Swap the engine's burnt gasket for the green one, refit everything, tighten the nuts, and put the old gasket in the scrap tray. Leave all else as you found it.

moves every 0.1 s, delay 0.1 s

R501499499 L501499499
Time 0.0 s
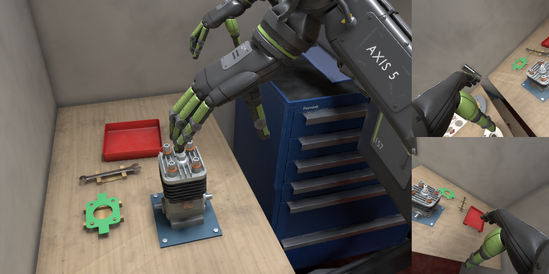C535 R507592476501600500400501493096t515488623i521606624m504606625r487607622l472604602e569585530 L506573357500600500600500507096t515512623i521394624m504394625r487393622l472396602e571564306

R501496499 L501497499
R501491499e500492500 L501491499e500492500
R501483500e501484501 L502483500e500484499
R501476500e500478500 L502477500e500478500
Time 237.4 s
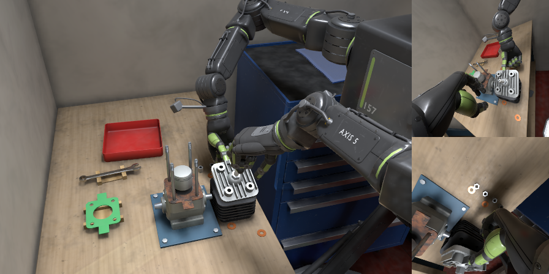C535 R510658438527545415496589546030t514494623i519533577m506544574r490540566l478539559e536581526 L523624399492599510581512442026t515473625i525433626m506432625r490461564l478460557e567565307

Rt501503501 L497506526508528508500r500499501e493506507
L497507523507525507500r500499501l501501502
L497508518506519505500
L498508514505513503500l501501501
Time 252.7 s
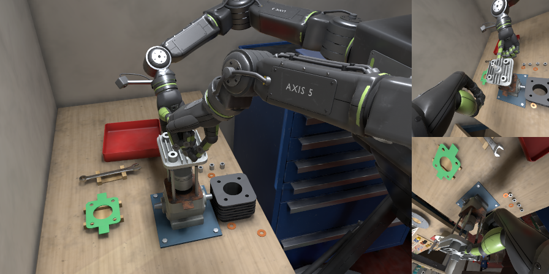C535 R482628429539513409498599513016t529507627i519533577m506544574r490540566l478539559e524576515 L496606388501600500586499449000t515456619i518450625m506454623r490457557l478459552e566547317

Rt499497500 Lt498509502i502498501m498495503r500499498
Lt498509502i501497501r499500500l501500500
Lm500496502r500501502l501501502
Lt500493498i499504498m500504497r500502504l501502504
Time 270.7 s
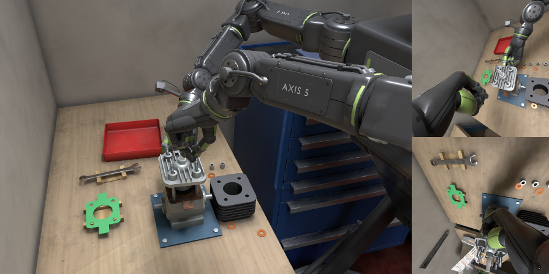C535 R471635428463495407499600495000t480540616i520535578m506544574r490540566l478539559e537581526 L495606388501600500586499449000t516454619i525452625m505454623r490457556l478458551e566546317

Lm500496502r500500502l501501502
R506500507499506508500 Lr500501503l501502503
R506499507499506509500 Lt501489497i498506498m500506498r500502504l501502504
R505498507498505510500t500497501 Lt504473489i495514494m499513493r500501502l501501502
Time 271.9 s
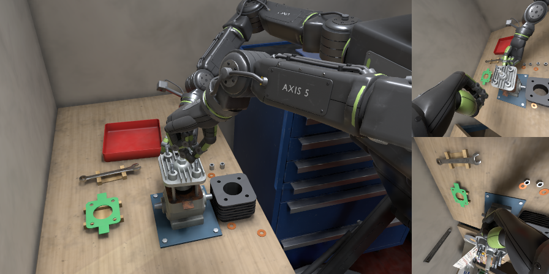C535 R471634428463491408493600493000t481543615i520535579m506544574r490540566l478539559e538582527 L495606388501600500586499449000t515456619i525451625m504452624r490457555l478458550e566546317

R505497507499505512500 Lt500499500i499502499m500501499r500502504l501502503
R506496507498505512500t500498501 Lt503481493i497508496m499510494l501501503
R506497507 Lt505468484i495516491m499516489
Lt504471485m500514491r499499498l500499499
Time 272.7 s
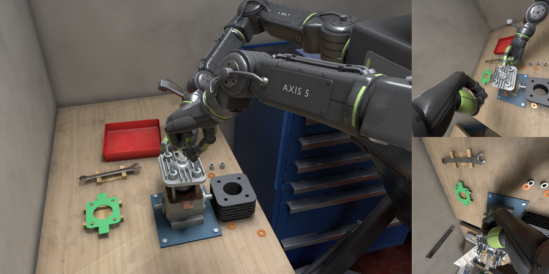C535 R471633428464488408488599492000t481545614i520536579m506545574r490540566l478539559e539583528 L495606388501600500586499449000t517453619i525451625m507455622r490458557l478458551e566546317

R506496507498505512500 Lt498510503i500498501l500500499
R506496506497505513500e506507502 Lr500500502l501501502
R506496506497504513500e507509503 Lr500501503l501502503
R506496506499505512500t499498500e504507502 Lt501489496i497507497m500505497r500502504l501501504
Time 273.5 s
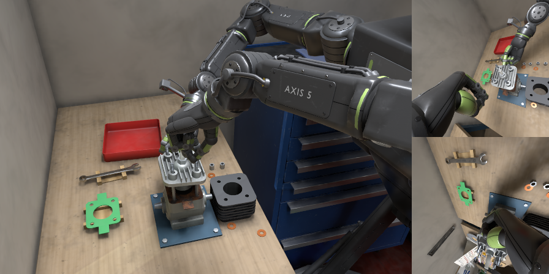C535 R471633428464486408484598491000t481545614i520535579m506544574r490540566l478539559e540585528 L495606387501600500586499449000t516456620i525455624m508453624r490458559l479460554e566546317

R507495506498505514500 Lt501494497i499504499m497504498r500499498l500499498
R506495506497505516500e507509502 Lt500502500i501501500m499500500r500499498l500499498
R506495506497504516500t500499500e509515503 Lt500510503i501498501m502496503r500499498
R506495507497505516500e509514503 Lt499509502r499500500l501500500
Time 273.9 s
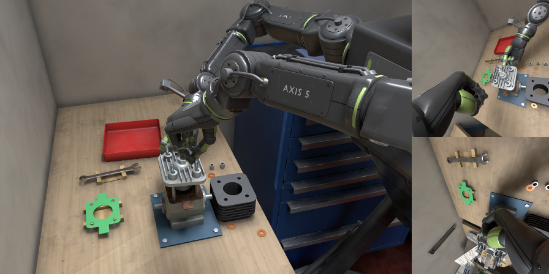C535 R471633428464484408482598490000t481545614i520535579m506544574r490540566l478539559e541587529 L495606387501600500586499449000t515454619i524451625m503454623r490457556l478458551e566546317

Re507511502 Lr500501503l501501502
Rt499500500 Lt500498499i499502499m500501499r500502504l501502504
Rt495501497 Lt503480492i497510495m500509493
Lt505467484i495517491m499516489r500500501l500500501
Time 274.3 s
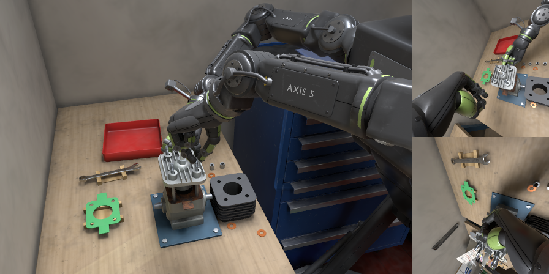C535 R473632429463479410474596488000t486545617i520535578m506544574r490540566l478539559e543589529 L496605387500600500586500449000t514463621i524450626m505450626r490458558l479459552e566546317

R501497504500501507500 Lr500499498l500499498
R503496504500500507500 Lt503483491i497510495m500509495
R504495504500500508500t497501498 Lt501491495i500508497m498505497r500499497l500499498
R505496504500499509500e510517502 Lt499499499i501504499m498501500l500499498
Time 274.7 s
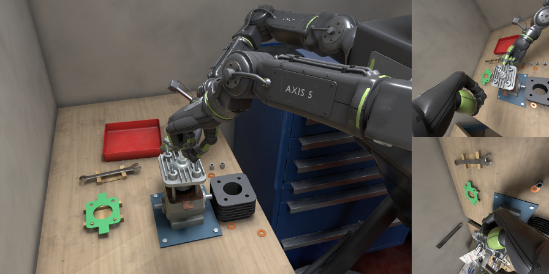C535 R472632429461476411470595487000t485544617i520534578m506544574r490540566l478539559e544590530 L496606387501600500586499449000t516454619i522450625m507454623r490458557l478459552e566546317

R506496505500499509500 L502498503t498508502i500498501m498497502r500499498
R505496505500499508500 Lt499510502i501497501m501496503
Lr500500501l501501502
Rt496499498 Lt499505501i500499500r500501503l501501503
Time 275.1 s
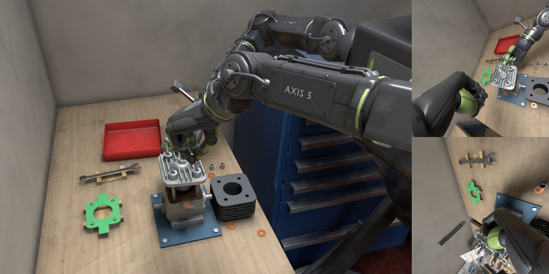C535 R473631429463472411464592486000t487545617i520534578m506544574r490540566l478539559e547595530 L495606387501600500586499449000t515458620i525450626m504452625r490457555l478458550e566546317

Rt497499499 Lt501489497i497507498m500506497r500502504l501502504
Rt497499499 Lt503473489i495514494m499513492l500501502
R502498503502496502500 Lt505466482i494518490m499517488r499500500l501500500
R500498504502494499500e506520497 Lt504473485i495514492m498514490r500499498l500499498
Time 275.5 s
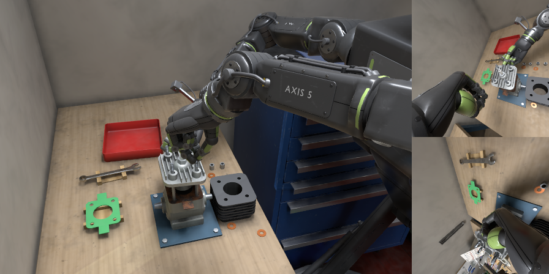C535 R473631429463472412464592486000t487546618i520534578m506544574r490540566l478539559e547596530 L496606387501600500586499449000t515457620i524452625m506453624r490459559l478460554e566546317

R498498505502493498500e506522496 Lt502481490i496509495m496509493r500499497
R496497505502493498500t498499499e503519495 Lt501490495i499506498m497505497l500499498
R497496506502495500500 Lt499498498i500502499m497501499r500499498l500499498
R497496506 Lt498507501i500497501m497498501r500499498
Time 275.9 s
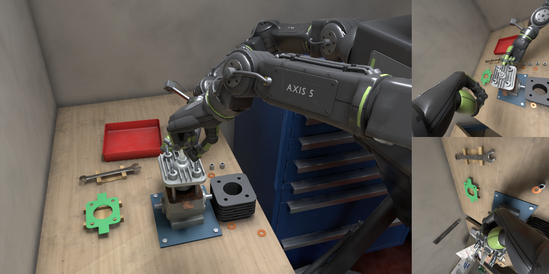C535 R473632429468475409471594485000t488546618i520534578m506544574r490540566l478539559e548602529 L496606387501600500586500449000t516455620i524452624m508452624r490458557l478459552e566546318

Rt497499499 Lt499509502i500497501m500497502
Lr500500502l501501501
R498496506501498503500t499500500 Lt500499500i499502500m500501500r500501504l501501503
R497496506502495502500t499500499 Lt502481493i497510496m499509495l501501503
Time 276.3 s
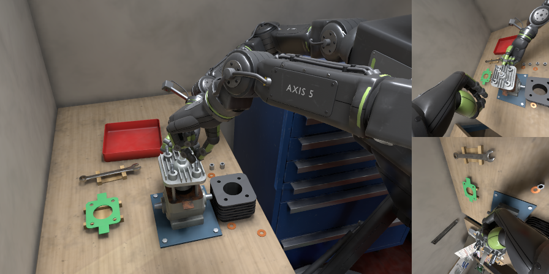C535 R473632429469476408473595485000t488545618i520534578m506544574r490540566l478539559e548602529 L496606387501600500586499449000t514462621i525449626m505450626r490457555l478458550e566546318

R497497505502493500500 Lt505468484i495517491m499516489r500501501
R496497505502492498500t498500499 Lt505470483i495516491m499515489r499500499l500500499
R496496504502492498500 Lt504480489i497512493m500510493r499499497l500499498
R496496505501494500500t499500499 Lt501488494i500511496m498506497
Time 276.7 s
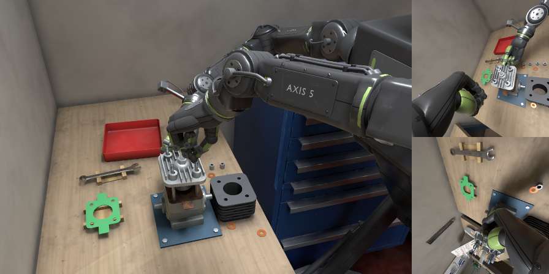C535 R473632428474479406479597484000t489545619i520534578m506544574r490540566l478539559e547604528 L496606387501600500586499449000t515453619i521450625m506454623r490458558l479459553e565546318

Rt498500499 Lt500496497i503507498m497502500r500499498l500499498
R496495506501497504500 Lt499504500i506503500m499497502r500499498l500499498
R496495506 Lt499511503i502498501m502494504r500499498
Lm501495503r500500501l500501501
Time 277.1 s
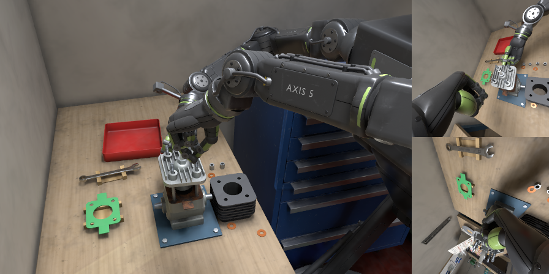C535 R473633428478480405483597484000t490546619i520534578m506544574r490540566l478539559e547605527 L496606387501600500586499449000t515455618i525450625m503455623r490457556l478458550e565546318

R496496505501496502500t499500499 Lr500501503l501502503
R496497505502493499500t498500499 Lt501490496i498506497m500505496r500502504l501502504
R496497504502491498500 Lt504473488i495514493m499513491
R496497504502491498500 Lt505466482i494518490m499517488r500500501l501500500
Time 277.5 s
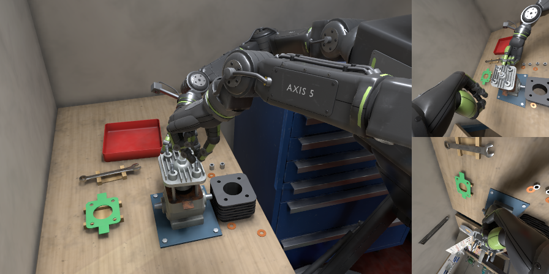C535 R474633428479481404485598484000t491545619i520534578m506544574r490540566l478539559e546606526 L496606387501600500586499449000t514464621i525448626m504450626r490457557l478459552e565547318

Rt497500499 Lt504474486i496513493m498514491r500499498l500499498
R496496505501496502500t498500499 Lt502482491i497509496m496509495
Lt501490495i500506498m497505497r500499498l500499498
Lt500498498i502503499m496501499r500499498l500499498
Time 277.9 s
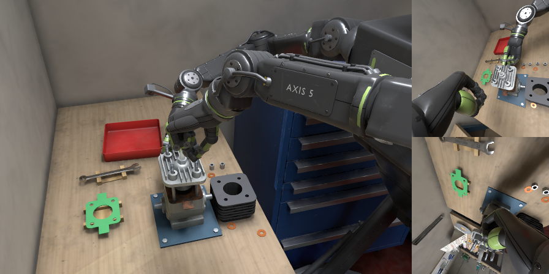C535 R474633427486484402492598485000t492545620i520534578m506544574r490540566l478539559e544608524 L496606387501600500586499449000t515456619i521451625m508452624r490457557l478459552e565547318

R496495505 Lt499507501i501497501m497497502r500499498
R496496505501496501500 Lt499509502i501496502
R496496504501493499500t499500500 Lr500501502l501501502
R497497504502491498500 Lt500499500i499502500m500501499r500502504l501502503
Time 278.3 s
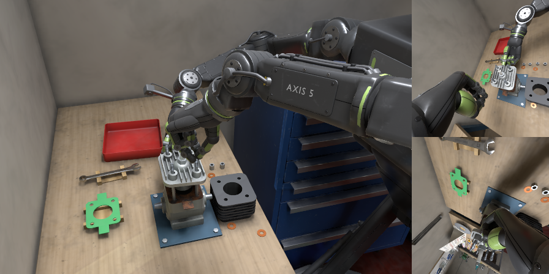C535 R474633427487484402493599485000t493545620i520534578m506544574r490540566l478539559e543608524 L496606388501600500586499449000t515460620i525450625m504450625r490456555l478458550e565547318

R497497504502491497500t498500499 Lt503481493i496511495m499510494l501502504
R496497504501493499500 Lt505467484i494518491m499516489r500500501l500500502
Lt505469483i495516491m500515490r500499499l500499499
Rt498501499 Lt504479489i497511494m501509495r500499497
